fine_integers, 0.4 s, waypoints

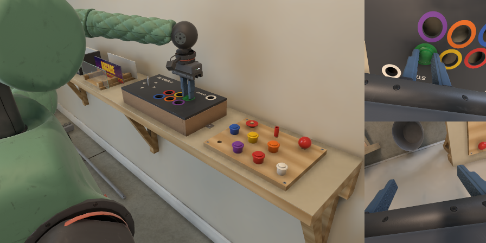R 656 -340 320, 0 0 -100, 0 100 0, 110. L 611 318 86, 0 0 -100, -7 100 0, 23. Camera 60 -426 491, 50 72 -49, 80 -60 -7
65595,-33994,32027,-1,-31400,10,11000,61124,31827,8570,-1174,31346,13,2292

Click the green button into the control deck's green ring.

65620,-34044,31984,-3,-31403,12,11000,61048,31725,6884,-1166,31376,24,1439
